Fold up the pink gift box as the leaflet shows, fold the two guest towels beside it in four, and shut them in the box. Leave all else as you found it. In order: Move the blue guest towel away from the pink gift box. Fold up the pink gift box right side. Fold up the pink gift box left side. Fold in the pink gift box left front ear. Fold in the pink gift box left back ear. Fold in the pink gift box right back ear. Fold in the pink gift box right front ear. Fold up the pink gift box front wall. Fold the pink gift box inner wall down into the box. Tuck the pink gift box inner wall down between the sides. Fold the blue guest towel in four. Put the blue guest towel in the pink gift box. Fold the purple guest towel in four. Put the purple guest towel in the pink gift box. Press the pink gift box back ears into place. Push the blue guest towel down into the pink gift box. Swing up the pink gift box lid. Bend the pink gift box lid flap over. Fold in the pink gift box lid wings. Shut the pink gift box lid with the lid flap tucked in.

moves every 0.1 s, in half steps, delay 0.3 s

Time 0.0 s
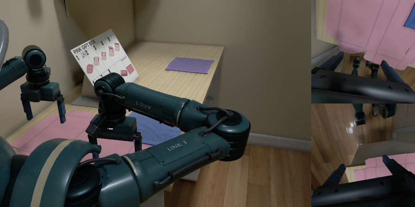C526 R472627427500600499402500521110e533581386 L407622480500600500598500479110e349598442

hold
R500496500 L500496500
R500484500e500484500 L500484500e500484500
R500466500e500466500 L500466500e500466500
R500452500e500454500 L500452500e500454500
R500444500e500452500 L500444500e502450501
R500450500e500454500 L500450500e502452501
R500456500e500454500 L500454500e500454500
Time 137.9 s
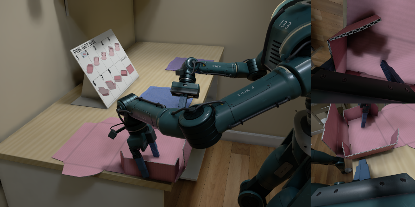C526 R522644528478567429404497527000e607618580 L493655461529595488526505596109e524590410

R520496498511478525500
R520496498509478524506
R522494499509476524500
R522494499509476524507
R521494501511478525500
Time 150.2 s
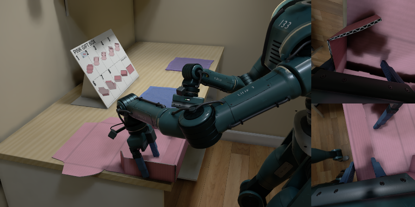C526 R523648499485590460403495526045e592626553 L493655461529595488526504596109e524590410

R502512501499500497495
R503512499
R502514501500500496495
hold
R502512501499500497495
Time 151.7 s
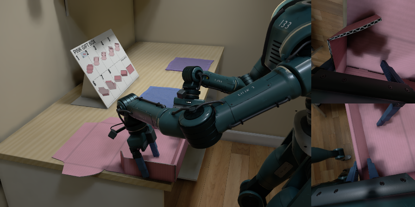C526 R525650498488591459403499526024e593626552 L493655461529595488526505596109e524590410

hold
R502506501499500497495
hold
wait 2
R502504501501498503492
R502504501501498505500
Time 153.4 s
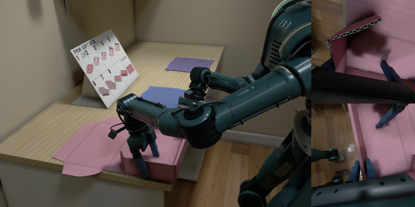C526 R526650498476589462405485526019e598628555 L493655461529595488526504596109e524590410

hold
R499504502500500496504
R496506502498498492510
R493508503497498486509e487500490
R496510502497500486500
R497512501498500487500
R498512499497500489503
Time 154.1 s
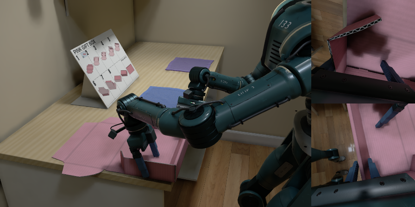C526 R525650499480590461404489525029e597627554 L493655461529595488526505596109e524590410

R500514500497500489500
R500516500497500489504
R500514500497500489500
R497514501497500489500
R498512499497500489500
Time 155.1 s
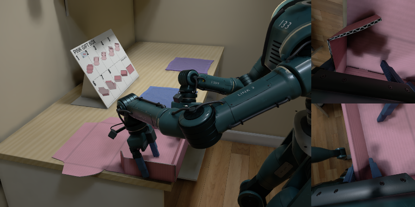C526 R525654499494591458404506526031e592626552 L493655461529595488526505596109e524590410

R501506498500498500490
R501506498498498499490
R502506497500500500490
R502506497499500502490
R501506498499500502490
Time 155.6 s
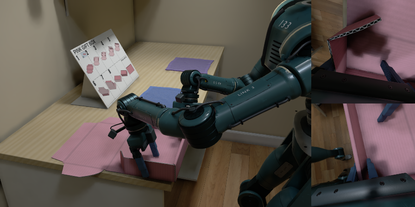C526 R525654499490591459403500526021e594627553 L493655461528595488526505597109e524590410

R501506498501500503491
R501506498500500504492
R501506498500500504492
R499506497501500503493
R498506499500500500493
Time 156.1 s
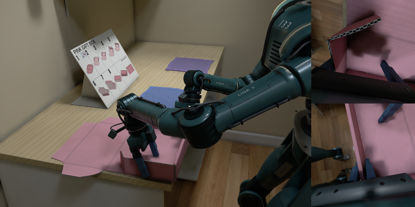C526 R526654499486591460403496526015e596627553 L493655461528595488526505597109e524590410

R498506499500500500494
R498506499500500500494
hold
hold
hold
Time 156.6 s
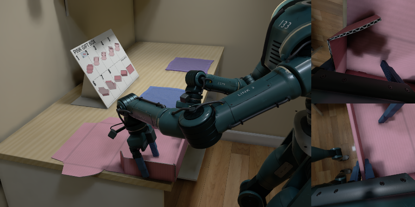C526 R526654499484591460403495525012e597628554 L493655461528595488526504597109e524590410

hold
R498504499499500497500
R498504499499500495500
R498504499498500492500
R500504500498500492500
R501504498496500491500
R501504498496500491500
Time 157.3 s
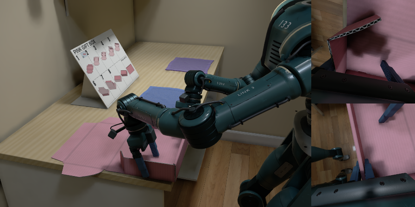C526 R526654499487591460403497525011e596627553 L493655461528595488526504597109e524590410

R503504499497500489500
R503504499496500488500
R503502499497500486495e491498488
R503502499497500486495
R501504498497500489495
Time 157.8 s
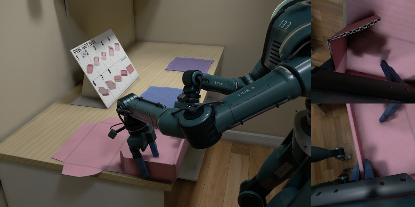C526 R526654499491591459403502526010e595627553 L493655461528595488526504597109e524590410

hold
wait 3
R500502500498498492506 L503512495
L501504494
L500498493
R500502500498500496506 L499490495
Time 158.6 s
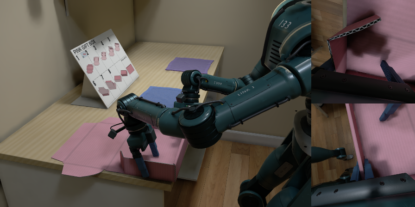C526 R526654499492591458404504526010e595627552 L493655461528595488526505597109e524590410

R500504500499500497500 L498470496
L496452500
R499502502 L496444500
L498444499
R496502502 L497444501
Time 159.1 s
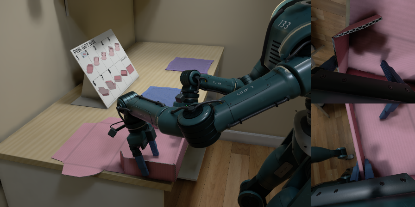C526 R526654498493590458404505526011e594627552 L493651460528595485526507596110e523587409

R492504502 L499448502500500500497
R489504503 L507468504500500500497
R489502503 L516486508502500501497
R491502504 L524498510504500500497
R491504504 L524500510504500500500
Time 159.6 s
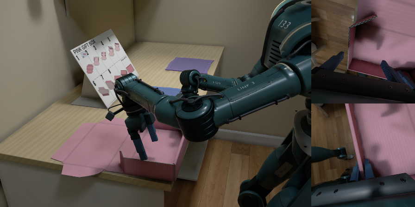C526 R525654499494591458404505526011e593626552 L492637460528595485526508596107e522583407

R489504503 L524502510504500500497
R489502503 L524500510504500500500
R489502503 L525500508504500500497
R491502504 L524500510503500502500
R491502504 L523500509503500502497e502498489
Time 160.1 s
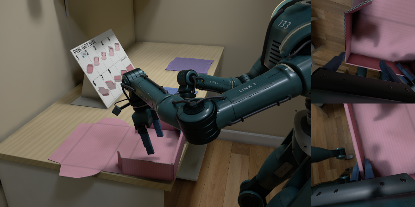C526 R523654500494590458404505526011e591626552 L498636463527596488526505597101e523584404

R491502504 L523500509504498500500
R492502502 L523500509504500500497
L524500510504500500500
L517506506502500501497
L512512500
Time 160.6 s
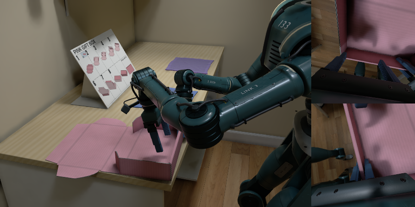C526 R521654500494590458403505526011e590625552 L505636465526596492525501597092e524585402

L508516498500500500497
L507516497
L503510499500500500497
L500504500
L500500500500500500497
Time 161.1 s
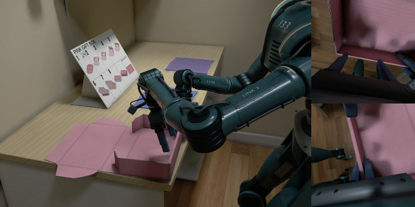C526 R520654500494590458404505526011e589625552 L509638466525597493525500597086e525587400

hold
L500500500500500500497
hold
L499502502500500500497
hold
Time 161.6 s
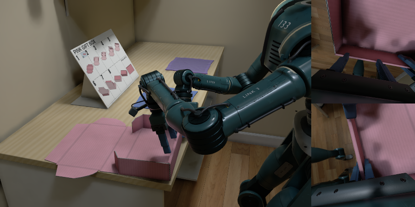C526 R520654500494590458404505526011e589625552 L509639466525597493525500597077e525587400

L500500500500500500497
hold
L498500499500500500497
hold
L500500500500500500497
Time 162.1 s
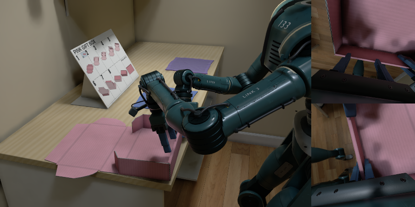C526 R520654500494590458404505526011e589625552 L509639466525597493525500597071e525587400

hold
L500500500500500500497
hold
L500502500500500500497
hold
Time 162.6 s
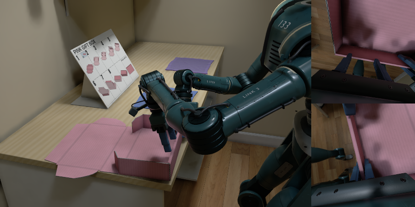C526 R520654500494590458404505526011e589625552 L509639466525597493525500597062e525587400

L500500500501500498497
hold
L498500499500500500497
hold
L500502500500500500497
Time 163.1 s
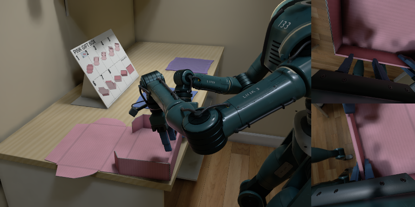C526 R520654500494590458404505526011e589625552 L509639466525597494525500597056e525587400

hold
L500500500500500500497
hold
L499500502500500500497
hold
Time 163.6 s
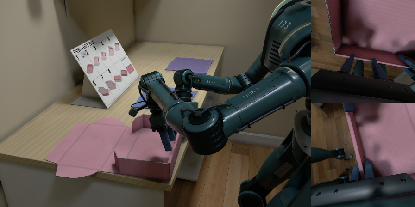C526 R520654500494590458404505526011e589625552 L509639466525597494525500597047e525587400

L500500500500500500497
hold
L500500500500500500497
hold
L500500500500500500497
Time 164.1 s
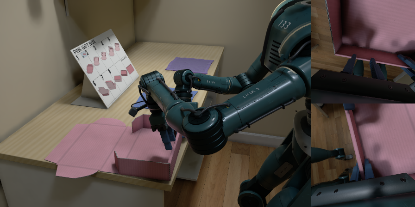C526 R520654500494590458404505526011e589625552 L509639466525597494525500597041e525587400

hold
L498502499500500500497
hold
L500500500500500500497
hold
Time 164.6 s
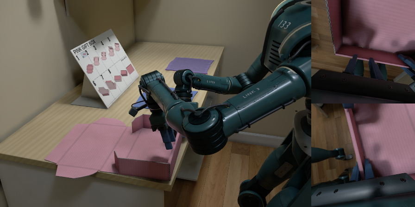C526 R520654500494590458404505526011e589625552 L509639466525597494525500597032e525587400

L500500500500500500497
hold
L499500502500500500497
hold
L500500500500500500497
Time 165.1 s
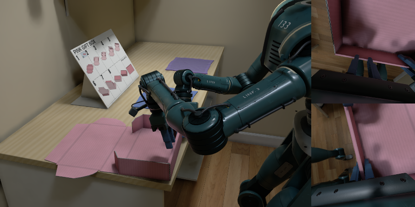C526 R520654500494590458404505526011e589625552 L509639466525597494525500597026e525587400

hold
L498502499500500500497
hold
L500500500500500500497
hold
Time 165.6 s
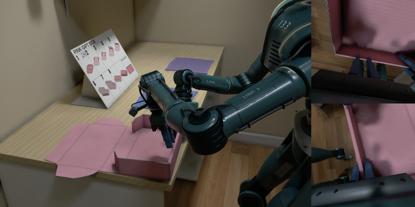C526 R520654500494590458404505526011e589625552 L509639466525597494525500597017e525587400

L500500500500500500497
hold
L500500500498500499497
hold
L499500502500500500497
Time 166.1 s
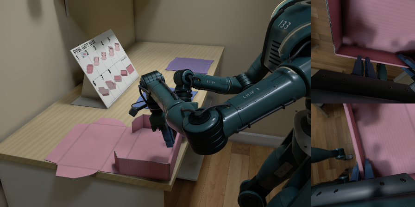C526 R520654500494590458404505526011e589625552 L509639466525597494525500597011e525587400

hold
hold
L504502498
L509504496
L509506496
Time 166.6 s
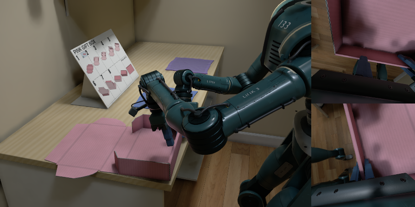C526 R520654500494590458404505526011e589625552 L509639466525597493525500597000e525587400

L505508499
L502508501
L500508500
L500506500
R499502502 L498508499
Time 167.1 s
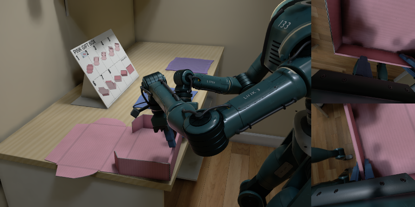C526 R520654500494590458404505526011e589625552 L511640465525597493525500597000e526588399

L498510499
L498512499
hold
L498512499
hold
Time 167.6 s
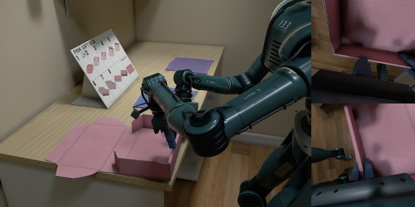C526 R520654500494590458404505526011e590625552 L511641466525597494525500597000e526588399

hold
L498514499
L498518499
L498520499
L498522499
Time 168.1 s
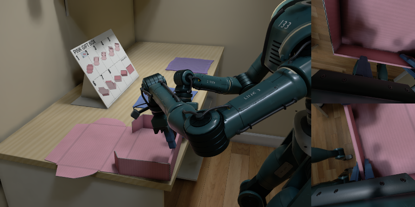C526 R520654500494590458404505526011e590625552 L511641466525597493525500597000e526588400

L498524499
L498526499
L498528499
hold
hold
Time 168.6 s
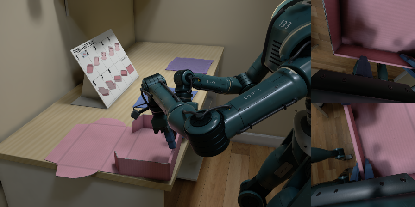C526 R520654500493590458404505526011e589625552 L511641466525596493525500597000e526588400

hold
hold
hold
hold
hold
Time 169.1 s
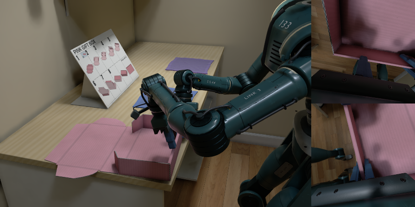C526 R520654500493590458404505526011e589625552 L511641466526596493525500597000e526588400

R499500502499500497510
R496498502499500497516
R493496503
R492496502499498497521
R493498500
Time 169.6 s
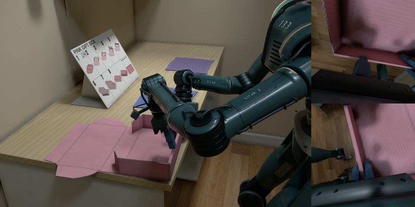C526 R520654500493591458404505526015e589625552 L510641466526596493525500597000e526588400

R493498500500500500500
hold
hold
hold
L498512499
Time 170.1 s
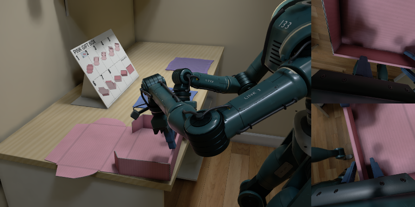C526 R519653501494590458403506525040e588624552 L510641466526596493525500597000e526588400

L497500501
L496488502
L495476504501500503508
L487478511501498503500
L476488516499494502512
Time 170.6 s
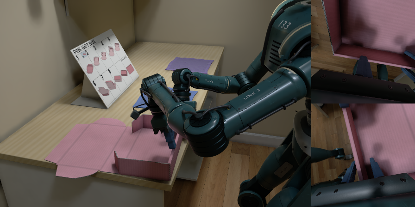C526 R519653501494590458403506526040e588624552 L510641466526596493525500597000e526588400

L470494519498492503500
L470494522500492504506
L470494522500492504500
L470494522499492502506
L470494522498492503500
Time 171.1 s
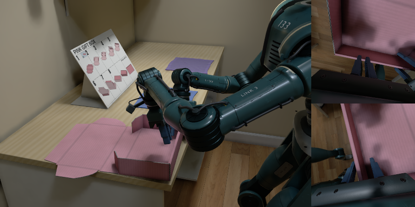C526 R519653501494590458403506526040e588624552 L505637469524597494521501598016e523586405

L470494522500494504506
L470496522500494504500
L472496520500492504500
L483496513
hold
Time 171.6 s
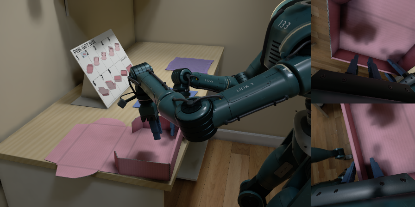C526 R519653501494590458403506525040e588624552 L498635475521598494515503599030e521585412

hold
L500502500
R502498501 L500502500500500500503
R502480504 L495500501
R503458507 L490498501
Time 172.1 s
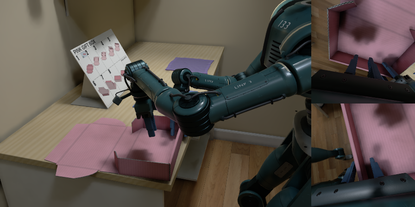C526 R519653501494590458403506525040e588624552 L494634477520598495512503599030e521584414

R503446507 L487498502
R505446508e481480524 L488498500500500500504
R505446508e477474535 L488498500
R502450513500500500503e477472538 L487498502500500500503
R496468537504500498500e483472544 L487498502
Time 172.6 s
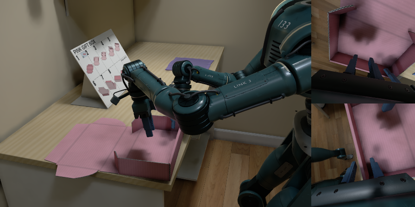C526 R520643502494591458403506526040e585622555 L492634477520598495512503599037e520583415

R489486566508500498503e488464558 L489498503500498500500
R484496581513502498500e495466558 L495500513500484500500
R483500583512502500504e498472546 L502500524499470502504
R483500583512502500500e502478536 L506502529499464502500
R482498585513500498503e501472540 L506502529501462503500
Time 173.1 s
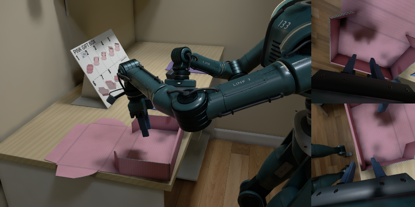C526 R518636514495593463404505527046e581613567 L490633478520598496507503600040e520583418

R483498583513500498500e500468539 L506502529502462501500
R483498583513502501503e502472536 L506500529502462501504
R483498583513502501500e503476530 L506500529499462502500
R483498583513502498504e501476526 L508502530499462502500
R483498583513502498500e500476523 L506502532502462501500e499502509
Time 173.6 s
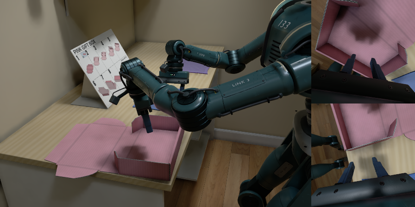C526 R513635536495596473404502528056e582606577 L491634486520598503474502596048e520584421

R484498577512502500500 L506502529502462501504
R491498550509500501500 L504500528499462502500
L506502529499462502500
L505500531501462503500
L506500529502462501504
